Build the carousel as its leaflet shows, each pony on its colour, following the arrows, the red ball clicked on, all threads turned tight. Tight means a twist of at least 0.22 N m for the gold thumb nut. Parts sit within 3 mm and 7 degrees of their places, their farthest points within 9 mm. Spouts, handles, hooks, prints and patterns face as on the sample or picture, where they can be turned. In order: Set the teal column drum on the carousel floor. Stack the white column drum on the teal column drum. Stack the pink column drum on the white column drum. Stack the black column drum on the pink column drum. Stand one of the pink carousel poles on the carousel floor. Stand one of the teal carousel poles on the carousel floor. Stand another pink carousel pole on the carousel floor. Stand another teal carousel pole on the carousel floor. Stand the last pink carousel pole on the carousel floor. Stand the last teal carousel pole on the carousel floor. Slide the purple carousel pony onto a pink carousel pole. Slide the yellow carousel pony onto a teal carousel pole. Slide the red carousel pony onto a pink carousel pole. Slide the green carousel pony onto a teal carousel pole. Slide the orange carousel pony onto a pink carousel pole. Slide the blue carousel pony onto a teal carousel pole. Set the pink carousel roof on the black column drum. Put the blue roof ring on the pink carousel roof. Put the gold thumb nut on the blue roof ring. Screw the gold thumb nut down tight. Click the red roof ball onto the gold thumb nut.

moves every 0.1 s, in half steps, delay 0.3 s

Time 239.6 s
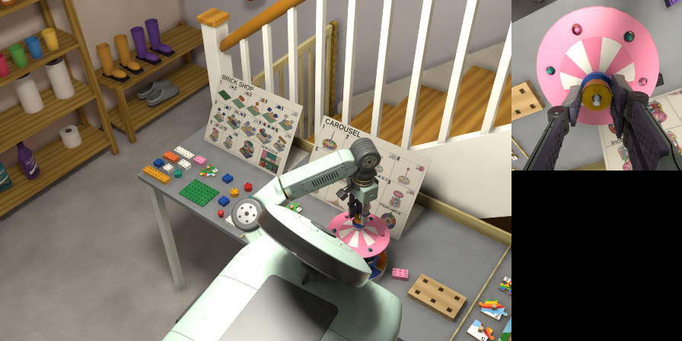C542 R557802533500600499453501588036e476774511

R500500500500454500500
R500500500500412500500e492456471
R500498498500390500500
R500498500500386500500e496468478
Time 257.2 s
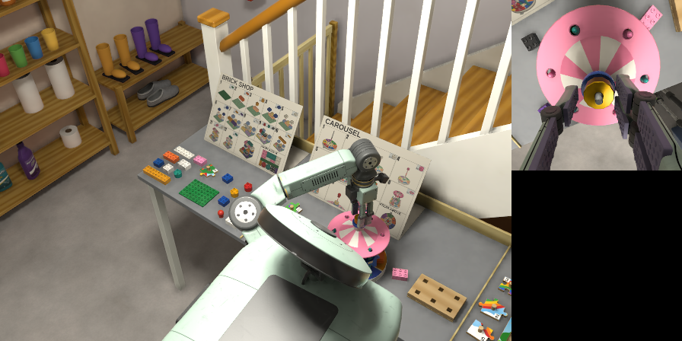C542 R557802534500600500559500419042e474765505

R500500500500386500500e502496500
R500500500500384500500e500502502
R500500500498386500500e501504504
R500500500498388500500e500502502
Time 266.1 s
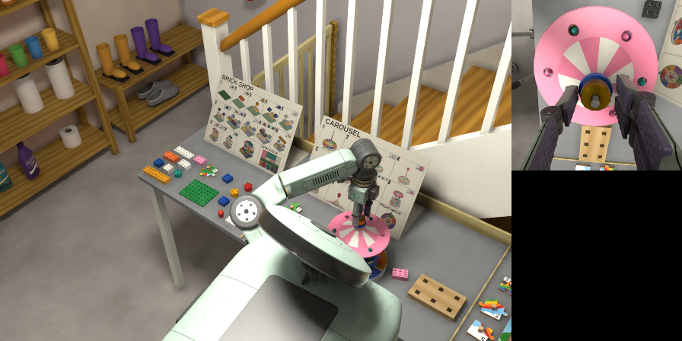C542 R557802534500600500554500584042e475764504

hold
hold
hold
hold
hold
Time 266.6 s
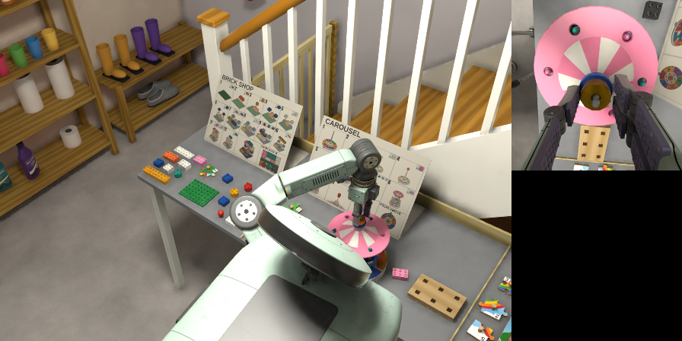C542 R557802533500600500554500584033e475764504

hold
hold
R500500502500522500500
R500500502500562500500
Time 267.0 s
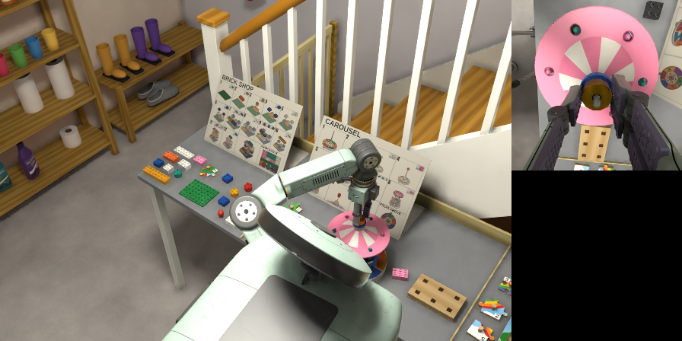C542 R557802533500600500554500584032e475764504

R500500502500592500500
R500500502500604500500e505538525
R500500500500606500500e503524516
R500502500500604500500e498502500
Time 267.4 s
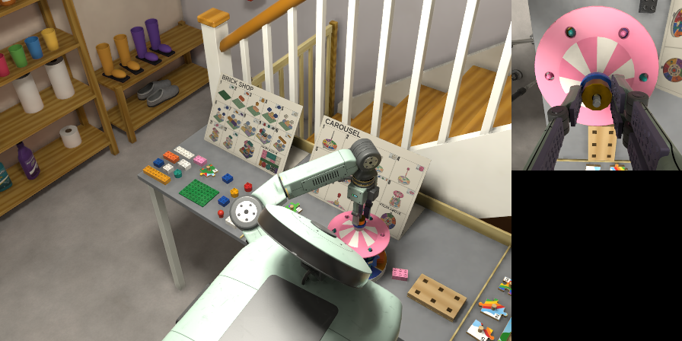C542 R557802534500600500575500567032e475769508

R498502500500604500500e498502500
R498502500500602500500e497498496
R498502500500604500500e497498496
R496502501500604500500e496504499
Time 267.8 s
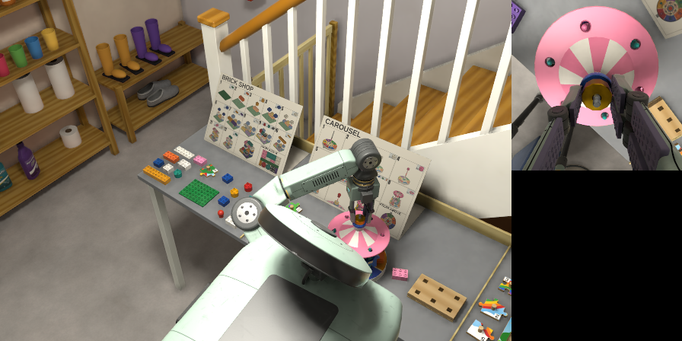C542 R557802534500600500599500489032e476771509

R496502501500606500500e495500497
R496502501500604500500e496508501
R494502501500604500500e498504500
R495502503500604500500e498508502
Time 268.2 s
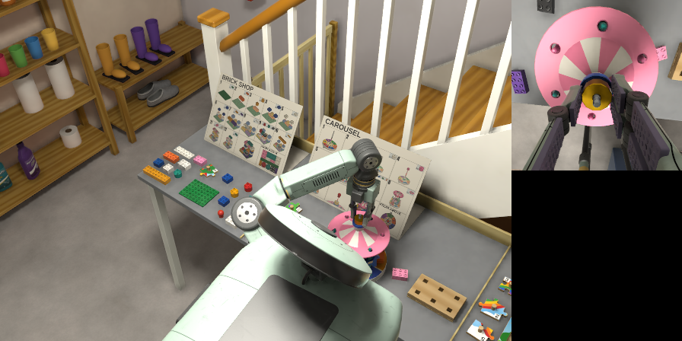C542 R557802534500600500572500431032e475771509

R495502503502602502500e497496496
R495502503502604502500e497496496
R495502503502604502500e498498498
R495502505502602502500e497496496
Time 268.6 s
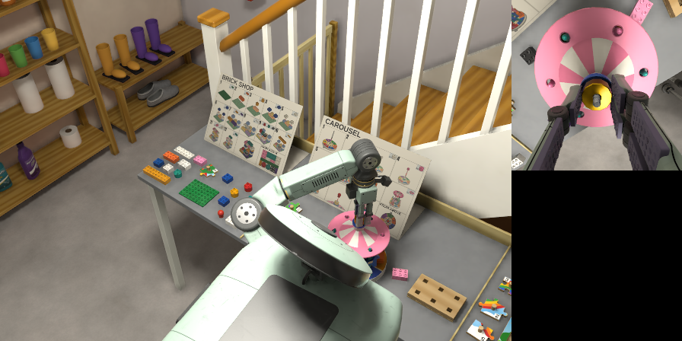C542 R558802533501600500507500400032e475772509

R495502505502596502500e498502500
R495502505502584502500e498500498
R495502505502574500500e497498496
R495502507502574500500e500502500
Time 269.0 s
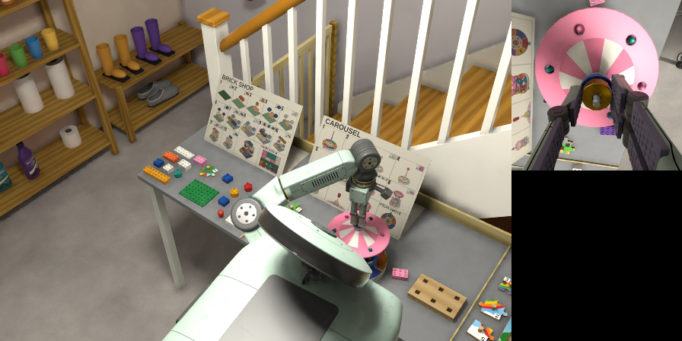C542 R557802533501600499431500428032e475772510

R495502507502572500500e497496496
R497502507502570500500
R497502507504572499500e498500498
R496502503502576502500e499496496
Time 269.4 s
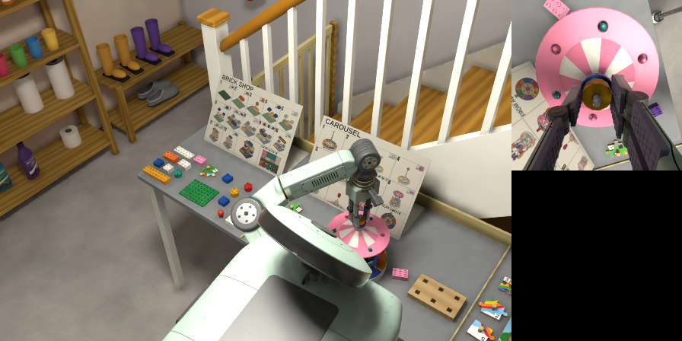C542 R557802533501600499406501467032e475772510

R496502503502560502500
R496502503500532500500
R497502505500510500500
hold
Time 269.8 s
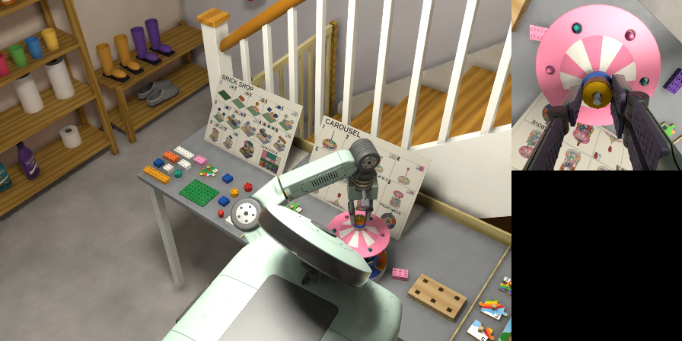C542 R557802533501600499401501517032e475773510

hold
R497502505502526502500e497490495
R497502505502552500500e496488493
R497502505502568500500
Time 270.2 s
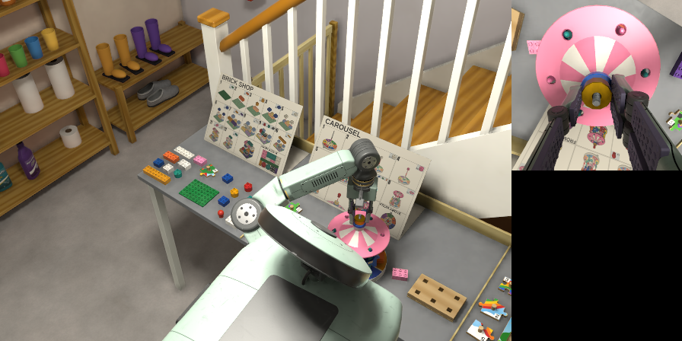C542 R557802533501600499403501524032e475773510

R496500503502568500500e500504502
R496500503502566502500e500496498
R497500505502560502500
R497500505502540502500
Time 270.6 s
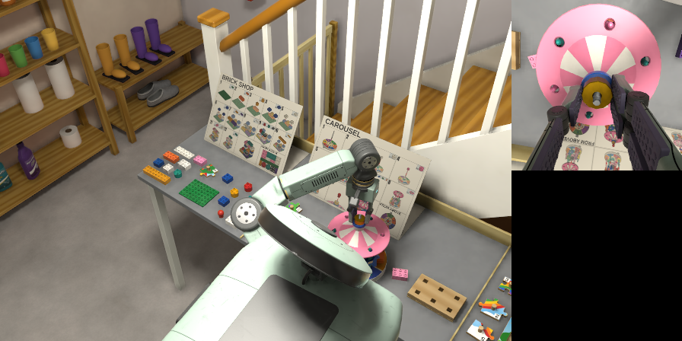C542 R557802533501600499417502556032e475773510

hold
R497500505500504500500
hold
hold
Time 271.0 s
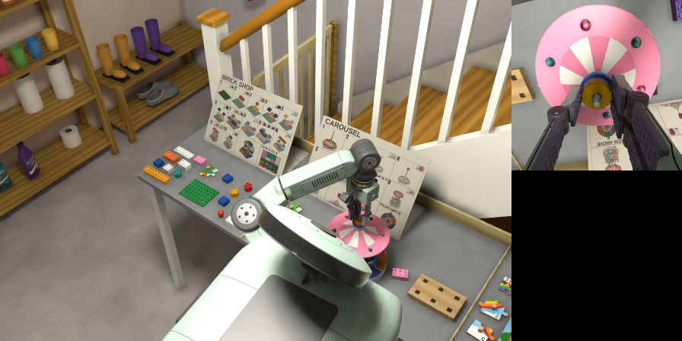C542 R557802533500600499441501581032e476774511

R497500505502500500513
hold
hold
hold
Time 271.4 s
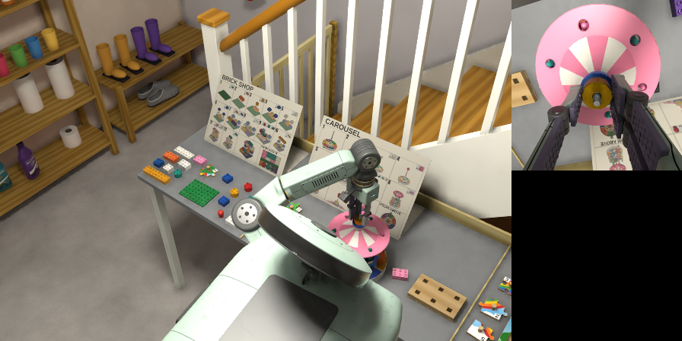C542 R557802533501600499442501581032e476774511

hold
hold
hold
hold
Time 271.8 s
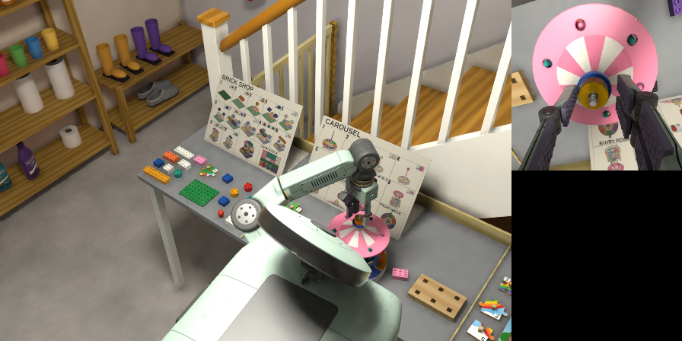C542 R557802534501600500442501581045e475774511

hold
R502500498
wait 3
R500500500498480500500
R500500500498464500472e497478486
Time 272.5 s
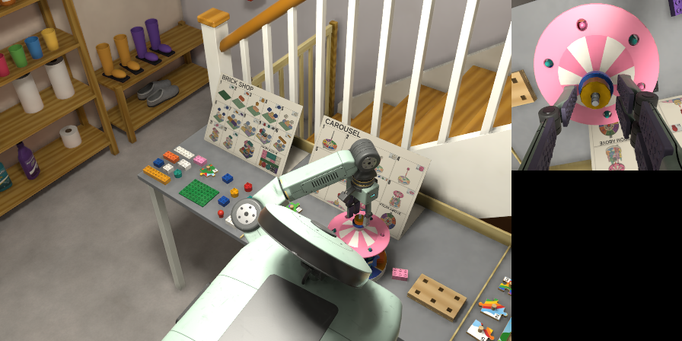C542 R557802533501600500442501581045e476774511

R500500500500472500500
hold
R500500500
hold
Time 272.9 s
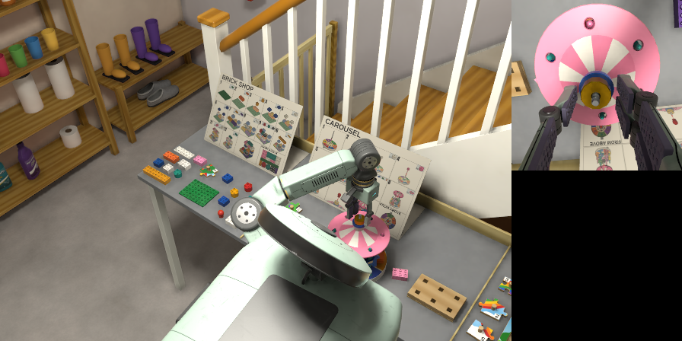C542 R557802533501600499429501570039e475771509

hold
hold
hold
hold
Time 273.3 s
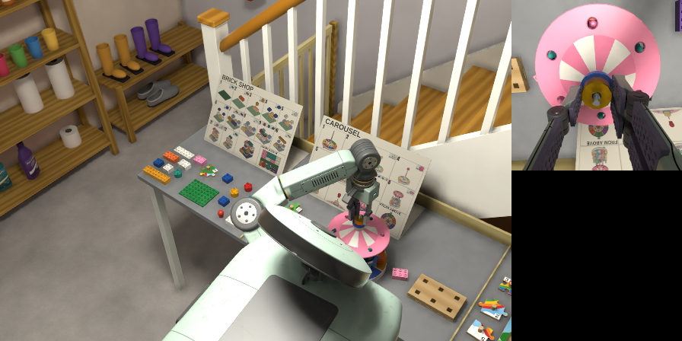C542 R557802533501600499429501570032e475771509

R498500502500506500500
R498500502500512500500
R498500500500514500500
R498500500500512502500
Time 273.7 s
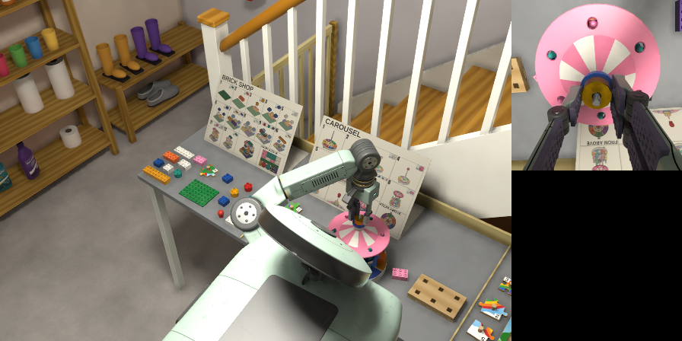C542 R557802533501600499430501571032e475771509

R498500500500510502500
hold
hold
R496500501500504500513
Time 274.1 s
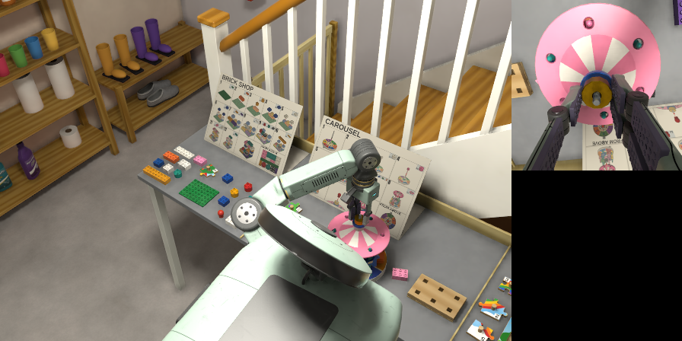C542 R557802533501600499435501576032e476772510

hold
hold
hold
hold
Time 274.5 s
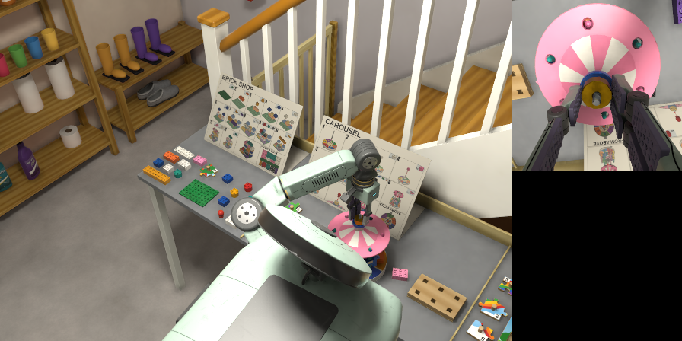C542 R557802534501600499436501577041e475773510

hold
R500488500
R500472500
R493456504500498500500
R482448510500494500497
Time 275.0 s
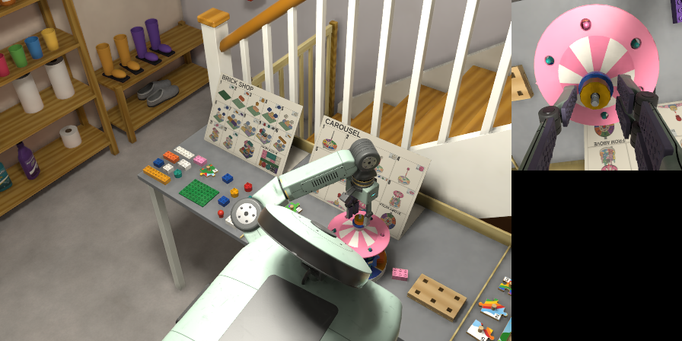C542 R557802533501600499436501577045e476772510

R457460521500486500500
R435478532500478500500e466494472
R416502539500470500500e452506465
R407518545500464502500e448514464
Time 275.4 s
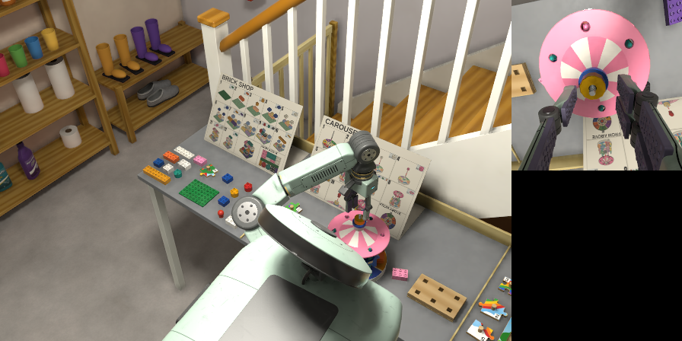C542 R554793535501600499434501575043e475769508

R403532546500460502500e448522464
R407536545500460502500e452522465
R409540545500462500500e457508458
R407540545502462502500e461494451
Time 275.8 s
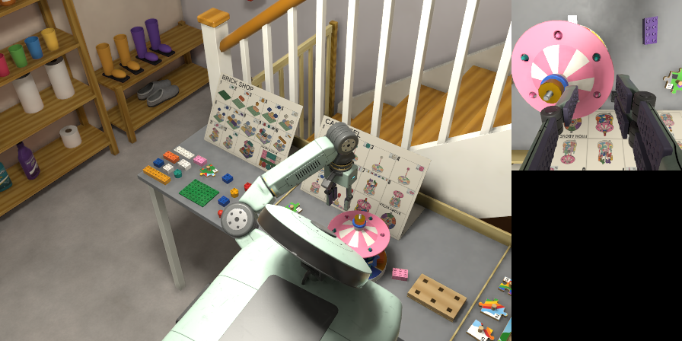C542 R537794543500600499419501558042e465771500

R407538543502462502500e467498458
R405540546500460502500e472512471
R407540545500462500500e476522480
R408542547500462500500e480520484
